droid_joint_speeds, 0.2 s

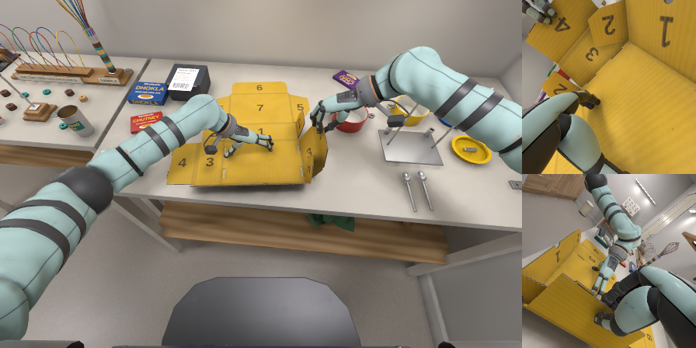R joints 58 58 -48 93 127 -69 -29, 509 -149 136, 2 17 -99, 16 97 17, 2, tips 12 30 104, 18 43 105, 4 47 104. L joints 56 27 -48 71 97 -71 -23, 534 38 -1, 1 0 -100, -19 98 0, 81, tips 13 27 92, 16 -106 92, 2 -109 91. Torso joints 258. Base. Head 0 52. Camera 120 0 551, 53 0 -85, 0 -100 0

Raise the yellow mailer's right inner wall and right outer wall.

[0.00, 0.00, 0.00, 0.00, 0.00, 0.00, 0.00, 0.92, 0.004, -0.014, 0.001, 0.000, 0.014, 0.001, 0.000, 0.017, 0.002, 0.00, 0.00, 0.00, 0.00, 0.00, 0.00, 0.00, 0.00, 0.000, 0.000, 0.000, 0.000, 0.000, 0.000, 0.000, 0.000, 0.000, 0.000, 0.000, 0.000, 0.00, 0.00, 0.00]
